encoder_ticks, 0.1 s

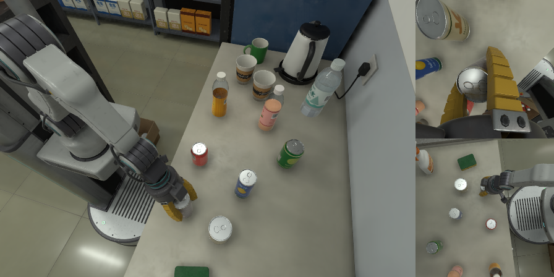R joints 17 22 121 15 30, 474 -127 75, 35 -11 -93, -70 -70 -18, 58. Torso joints 499. Camera 598 -266 724, -15 50 -85, 96 28 -1
2242,2302,3428,2221,2386,58,499

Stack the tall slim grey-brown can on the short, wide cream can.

2242,2303,3429,2219,2386,51,499
